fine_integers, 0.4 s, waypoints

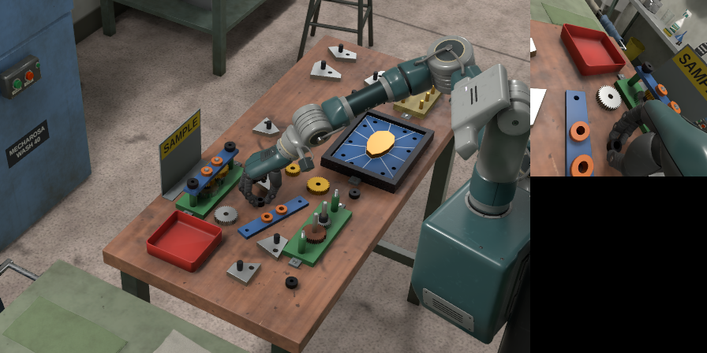R 578 -34 18, -1 1 -100, 73 68 0, 13, tips 15 33 124, 24 60 125, 6 62 125, -11 43 56, -22 42 51. Base. Camera -361 1112 1347, 48 -59 -65, -76 -65 3
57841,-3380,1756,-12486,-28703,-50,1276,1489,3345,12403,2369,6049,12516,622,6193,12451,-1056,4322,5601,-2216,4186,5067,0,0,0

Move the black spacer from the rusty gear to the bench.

57798,-3439,1472,-12471,-28675,7,1978,1478,3057,12442,2366,6410,12535,622,6615,12445,-1077,4348,5594,-2177,4187,5059,0,0,0
